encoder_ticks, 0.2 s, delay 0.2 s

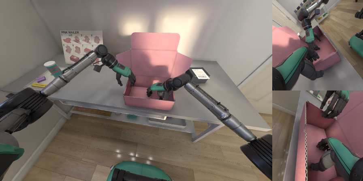R joints 52 29 -50 93 59 -65 -15, 531 -25 797, 0 1 -100, 50 87 1, 62, tips 15 8 125, 21 86 125, 4 84 125, -13 86 122, -28 88 109. L joints 65 43 -49 85 95 -81 -56, 539 156 884, 1 -1 -100, -4 100 -1, 46, tips 15 -17 124, 21 -78 125, 4 -77 125, -12 -78 122, -28 -80 110. Torso joints 214. Base. Head 10 38. Camera 152 15 1263, 67 14 -73, 17 -98 -3
2635,2375,1476,3111,2721,1305,1873,62,15,8,125,21,86,125,4,84,125,-13,86,122,-28,88,109,2790,2534,1490,3015,3125,1122,1407,46,15,-17,124,21,-78,125,4,-77,125,-12,-78,122,-28,-80,110,214,0,0,2048,2163,2480

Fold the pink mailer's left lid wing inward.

2628,2375,1474,3104,2723,1314,1865,62,15,9,124,21,86,125,3,86,125,-13,86,122,-28,88,109,2773,2624,1599,3006,3251,1145,1402,62,15,-8,125,21,-85,125,4,-86,125,-12,-87,121,-28,-88,110,214,0,0,2048,2163,2480
